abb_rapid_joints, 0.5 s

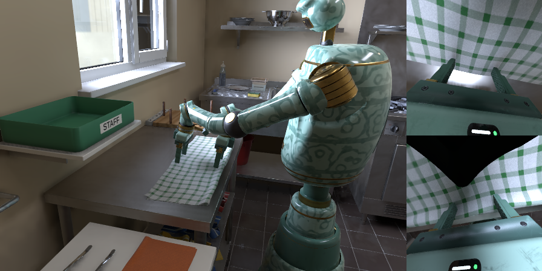R joints 40 7 -60 98 74 -131 112, 404 -2 893, 17 1 -99, 0 -100 -1, 84. L joints 61 -7 -56 47 65 -100 -106, 573 -2 892, 17 0 -99, 0 100 0, 84. Torso joints 395. Base. Camera 204 1117 1413, 22 -91 -34, -97 -24 3
T_ROB_R: MoveAbsJ [39.7,6.7,-60.0,98.4,74.0,-131.4,112.0], vmax, fine, tool0;
T_ROB_R: g_MoveTo 83.7;
T_ROB_L: MoveAbsJ [60.9,-6.6,-56.0,47.1,65.1,-99.7,-106.2], vmax, fine, tool0;
T_ROB_L: g_MoveTo 83.8;
Set_torso [395.2];
Set_base [0.0,0.0,0.0];

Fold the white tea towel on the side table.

T_ROB_R: MoveAbsJ [39.2,7.0,-60.4,97.5,71.9,-128.8,110.0], vmax, fine, tool0;
T_ROB_L: MoveAbsJ [60.7,-7.3,-56.6,44.9,64.0,-97.1,-107.7], vmax, fine, tool0;
